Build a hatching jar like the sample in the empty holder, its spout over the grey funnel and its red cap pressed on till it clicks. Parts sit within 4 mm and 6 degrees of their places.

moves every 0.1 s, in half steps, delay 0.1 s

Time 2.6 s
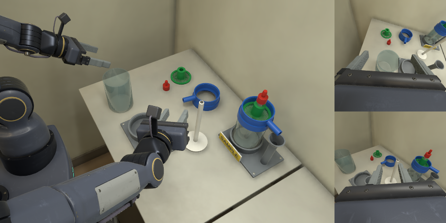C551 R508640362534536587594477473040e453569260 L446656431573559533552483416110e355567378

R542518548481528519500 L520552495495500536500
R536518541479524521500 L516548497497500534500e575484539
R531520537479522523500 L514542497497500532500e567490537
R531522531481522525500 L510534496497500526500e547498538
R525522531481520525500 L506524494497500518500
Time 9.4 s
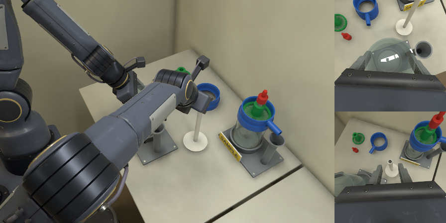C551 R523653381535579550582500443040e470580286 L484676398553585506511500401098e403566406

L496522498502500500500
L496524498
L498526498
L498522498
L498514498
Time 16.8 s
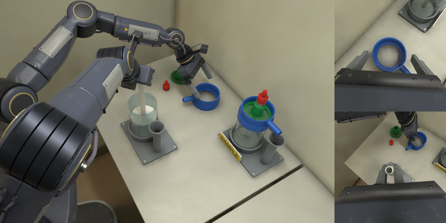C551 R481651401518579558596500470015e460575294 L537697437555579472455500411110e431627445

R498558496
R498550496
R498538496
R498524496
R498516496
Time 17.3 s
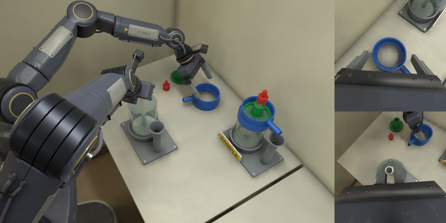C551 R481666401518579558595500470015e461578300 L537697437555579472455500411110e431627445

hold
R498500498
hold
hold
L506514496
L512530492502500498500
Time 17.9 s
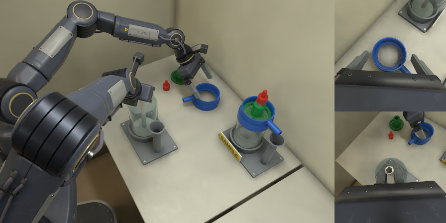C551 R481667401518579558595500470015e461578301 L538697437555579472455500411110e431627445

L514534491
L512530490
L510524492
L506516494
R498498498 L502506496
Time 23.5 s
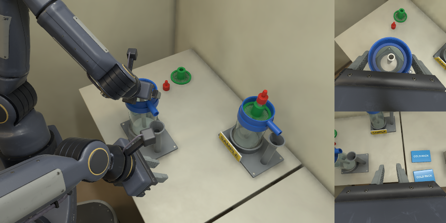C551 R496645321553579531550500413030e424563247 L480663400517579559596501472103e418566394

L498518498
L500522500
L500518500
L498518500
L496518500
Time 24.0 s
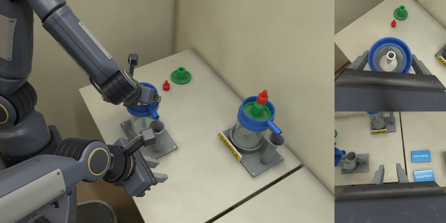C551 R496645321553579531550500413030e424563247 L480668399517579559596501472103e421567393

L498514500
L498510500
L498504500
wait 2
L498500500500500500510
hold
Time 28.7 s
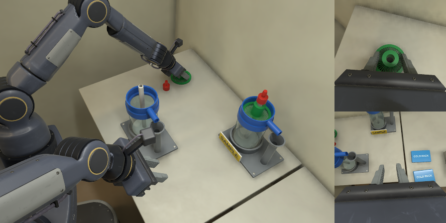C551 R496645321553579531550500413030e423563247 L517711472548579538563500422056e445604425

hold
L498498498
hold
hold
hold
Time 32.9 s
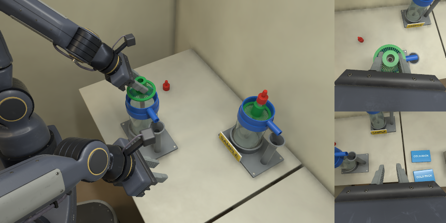C551 R496645321553579531550500413030e424563247 L482658398558579518529501404035e388564402

L498546498
L498534498
L498522500
L498512500
L498506498
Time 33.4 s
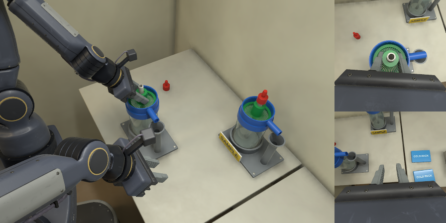C551 R496645321553579531550500413030e424563247 L482668398558579518529501404035e396566407

hold
hold
hold
L498498500500500500513
hold
hold
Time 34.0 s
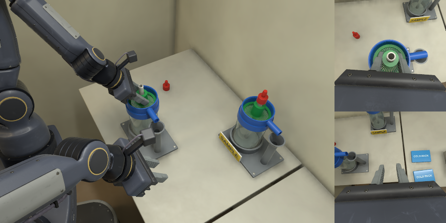C551 R496645321553579531550500413030e424563247 L482669398558579518529500404035e397567407

hold
hold
hold
L492488498
L482466495
L472442493
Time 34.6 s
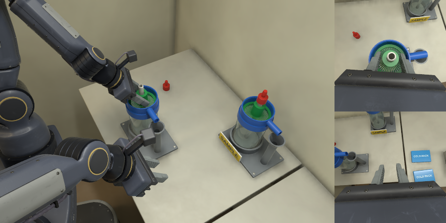C551 R496645321553579531550500413030e424563247 L482668398558579518529501404048e395566406

L466426493
L464422499
L465420519500500502500e406504456
L472436541
L493482564
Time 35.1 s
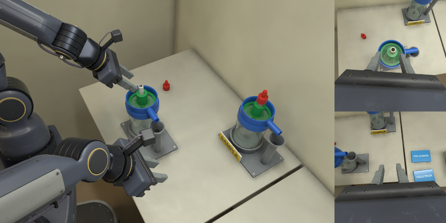C551 R496645321553579531550500413030e424563247 L473647400558579518529501404048e368564391

L515530581498500502500
L527554585
L529562577
L529568571
L529570567
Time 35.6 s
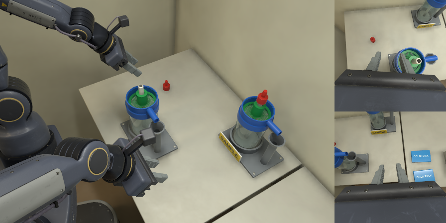C551 R496645321553579531550500413030e424563247 L478657421557580517529500404048e385564400

L531572565
L533574565500500502500
L533576565
L532574559
L534576557
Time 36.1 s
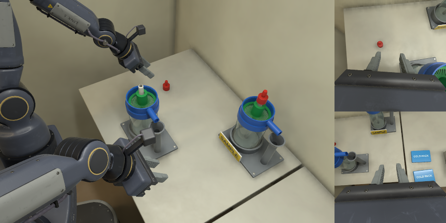C551 R496645321553579531550500413030e424563247 L486676437556581517529500404048e402570413

L532572551
L528566541
L523552529500500500500
L515538517
L512524506
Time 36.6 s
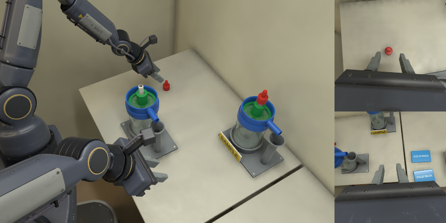C551 R496645321553579531550500413030e424563247 L494695450556581516529500404048e416584427

L506510502
hold
hold
hold
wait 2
L498496496
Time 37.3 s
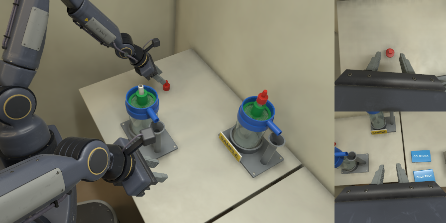C551 R496645321553579531550500413030e424563247 L495698452556581517529500404048e419587429

hold
hold
hold
L506516502
L512532504502498500500
L516542505
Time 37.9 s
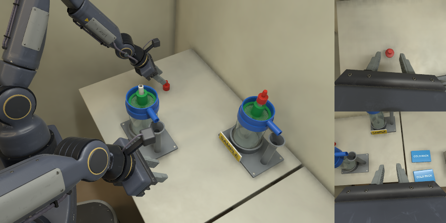C551 R496645321553579531550500413030e424563247 L496699451556581517529500404048e420587429

L518542503
L514538505500500500500
L512530502
L508522502
L506514500
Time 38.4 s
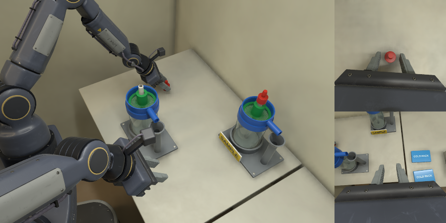C551 R496645321553579531550500413030e424563247 L500710453556581517529500404048e429595430

L502506500
hold
hold
L500498498500500500472
hold
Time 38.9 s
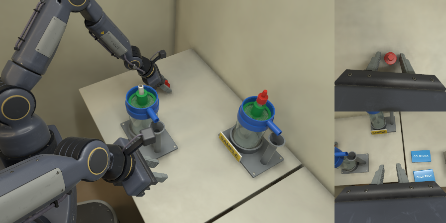C551 R496645321553579531550500413030e424563247 L501713453556581517529500404048e431597431

hold
hold
hold
hold
L498492498
L496472498
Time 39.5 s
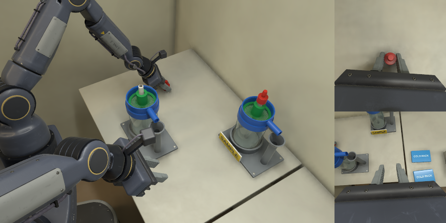C551 R496645321553579531550500413030e424563247 L501713453556581517529500404029e431597431

L496448494
L491424480
L485410463
L482406451
L480410445
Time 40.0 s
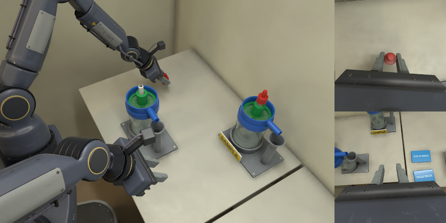C551 R496645321553579531550500413030e424563247 L500697449556581518529500404029e424586425

L478416443
L476416441
L474418437
L475418435e430462457
L475422435e427472465
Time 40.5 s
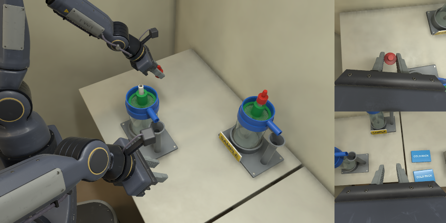C551 R496645321553579531550500413030e424563247 L494674433556581518529500404029e409569409

L475422433
L475424429500502500500
L473428429
L471430425
L471438423
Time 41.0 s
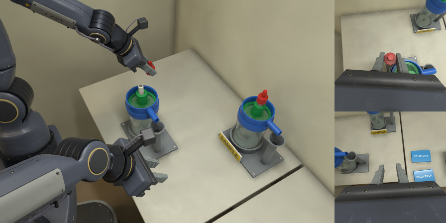C551 R496645321553579531550500413030e424563247 L488653415556581517529501404029e389564401

L473462429
L478488441
L487510463
L495522484
L498516494
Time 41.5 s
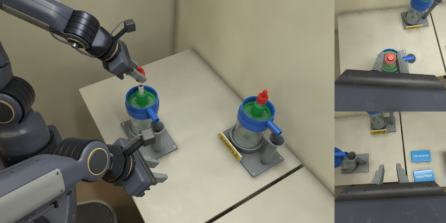C551 R496645321553579531550500413030e424563247 L482646398556581517529501404029e380564399

hold
hold
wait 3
L498500502
hold
hold
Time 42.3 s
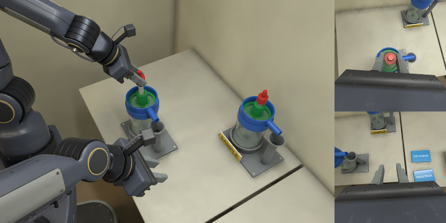C551 R496645321553579531550500413030e424563247 L482648398556581517529500404029e380564399

hold
L498512498
L500524496
L500528498
L498524500
L496520500498500500500
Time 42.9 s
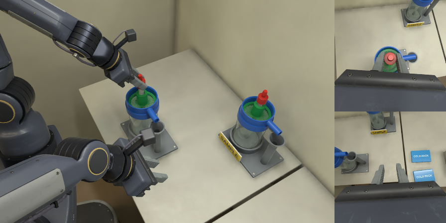C551 R496645321553579531550500413030e424563247 L482652398556581517529501404029e383564400

L498516498
L498514498
L498512500
L498516500
L498516500
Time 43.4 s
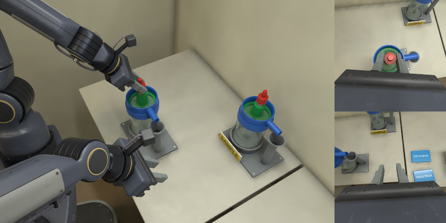C551 R496645321553579531550500413030e424563247 L482656398557581517529500404029e386564400

L496510500
L496504500
L498498500
L498494500
L498492500
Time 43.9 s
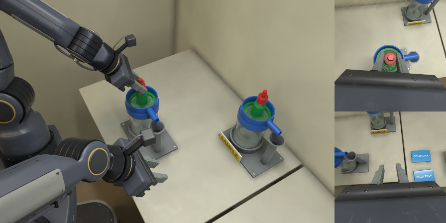C551 R496645321553579531550500413030e424563247 L482656398556581517529500404029e385564400

hold
hold
hold
L498500498
L498504500500500500515
hold
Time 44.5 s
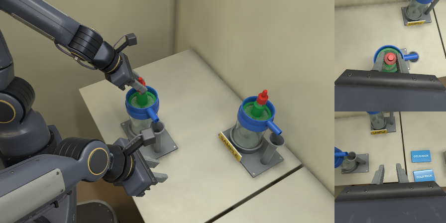C551 R496645321553579531550500413030e424563247 L482655398556581516529500404029e385564400

hold
hold
L496496498
L490478496
L480456493
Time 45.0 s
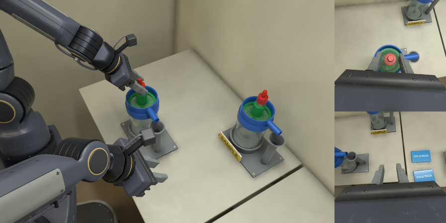C551 R496645321553579531550500413030e424563247 L482656398556581516529500404044e385564400

L468434491
L458418488
L450414488
L446420488
L450436488
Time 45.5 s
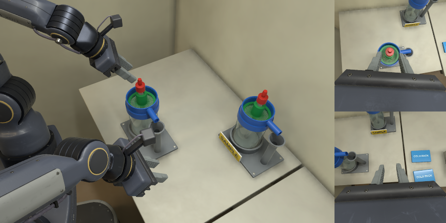C551 R496645321553579531550500413030e424563247 L473638396556581516529500404044e366567398

L456450488
L466464493502500500500
L476476495
L488488498
hold
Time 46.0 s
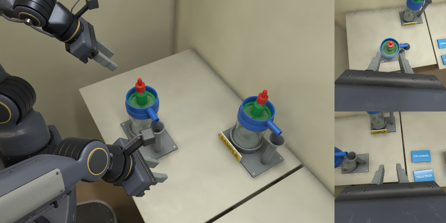C551 R496645321553579531550500413030e424563247 L462625393556581517528500404044e353573398

hold
hold
hold
hold
hold
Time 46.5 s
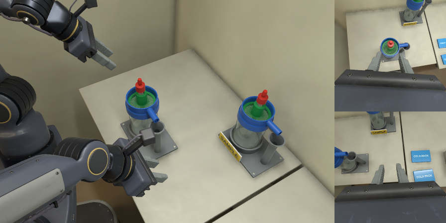C551 R496645321553579531550500413030e424563247 L462625393556581517529500404044e353573398

hold
hold
hold
hold
hold
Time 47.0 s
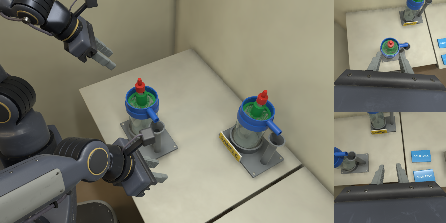C551 R496645321553579531550500413030e424563247 L462625393556581517529500404044e353573398

done
